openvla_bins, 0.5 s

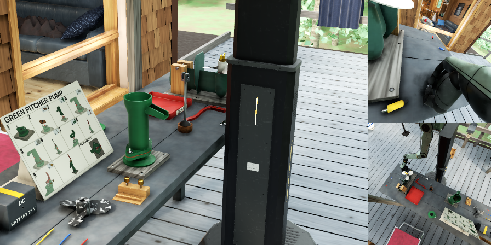R 324 -138 2911, -22 94 25, -52 -33 79, 1, tips 23 40 128, 25 67 131, 8 53 79, -13 49 71. Base. Camera 1761, 1 -92 -38

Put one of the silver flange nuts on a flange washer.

128 113 122 128 130 129 0 128 128 128 128 128 128 128 128 128 128 129 126 128 128 128
